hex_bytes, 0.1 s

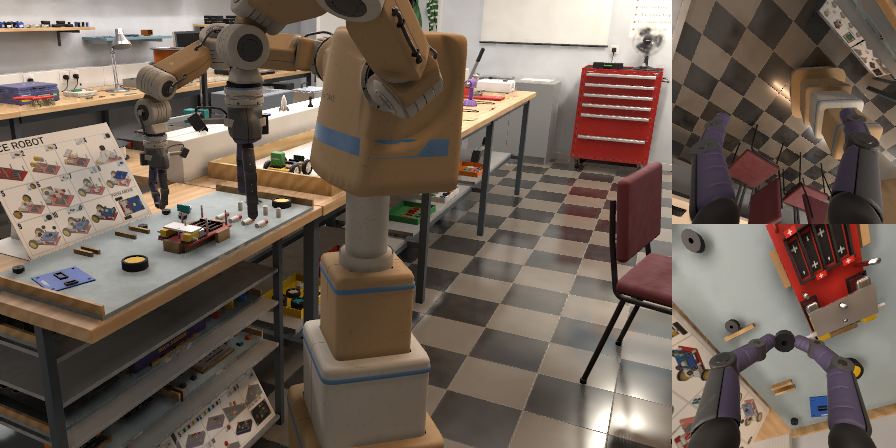R -449 477 1580, 0 100 0, 56 0 -83, 18, tips 0 -17 145, 0 18 146. L -140 289 995, 0 100 0, -24 0 97, 126, tips 0 75 146, 0 -74 147. Base. Camera 588, 0 32 95, 100 -2 0

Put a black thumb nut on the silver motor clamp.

81481E7F08057FE64FF8E800800800800800800800800800800800800000800800800800800800800800800
